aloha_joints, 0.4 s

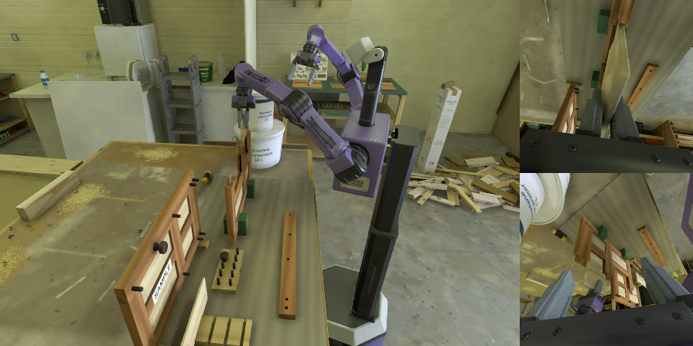R joints 143 51 91 96 99 118 123, 378 -137 512, 17 46 -87, -97 21 -8, 94. L joints 139 7 49 61 76 143 -96, 532 152 373, -11 35 -93, -96 -29 1, 17. Torso joints 784. Base. Camera 4 1259 866, 33 -80 -51, -93 -38 0
[2.419, 0.130, 0.855, 1.056, 1.328, 2.495, -1.677, 0.18, 2.500, 0.882, 1.589, 1.679, 1.727, 2.055, 2.151, 1.00, 0.784, 0.000, 0.000, 0.000]

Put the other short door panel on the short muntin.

[2.401, 0.153, 0.882, 1.097, 1.329, 2.459, -1.618, 0.00, 2.500, 0.882, 1.589, 1.679, 1.727, 2.055, 2.152, 1.00, 0.784, 0.000, 0.000, 0.000]
